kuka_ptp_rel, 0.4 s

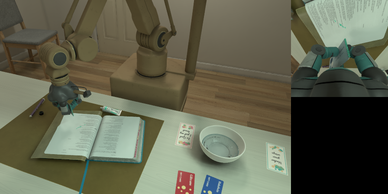R joints 23 28 142 0 90 5, 474 -185 846, 1 0 -100, 88 -47 1, 2, tips 0 -12 109, 9 5 110, -10 6 110. Torso joints 9. Camera 961 297 1343, -77 -27 -57, -34 94 1

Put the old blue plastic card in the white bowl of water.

PTP_REL {A1 -3.27, A2 -5.69, A3 2.20, A4 3.70, A5 -6.22, A6 3.12}
GRIP(0.0)
